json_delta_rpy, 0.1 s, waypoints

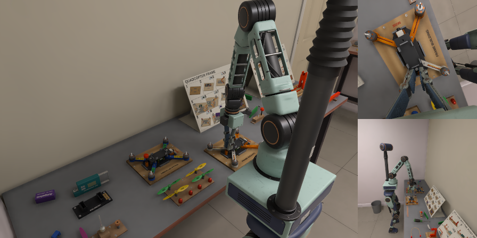R 349 -150 65, -1 0 -100, -98 17 1, 13. Base. Camera -277 664 833, 66 -54 -53, -64 -77 -1

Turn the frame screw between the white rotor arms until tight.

{"arm": {"position": {"x": -4.1, "y": -1.8, "z": 0.0}, "rotation": {"roll": -0.1, "pitch": -0.5, "yaw": 25.2}, "grip": 0.09}, "base": {"forward": -0.1, "left": 0.2, "turn_left": 0.0}}
